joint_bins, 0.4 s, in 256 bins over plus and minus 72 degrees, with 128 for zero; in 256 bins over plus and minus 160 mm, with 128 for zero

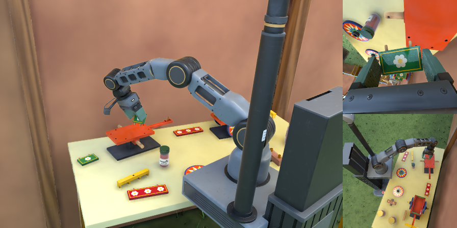R joints -19 56 58 -17 89 -71, 581 123 949, -26 -39 -89, 96 1 -28, 79. Torso joints 507. Base. Camera -498 811 1585, 70 -57 -44, -62 -79 4

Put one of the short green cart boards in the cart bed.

125 143 121 88 128 152 187 128 128 128 128
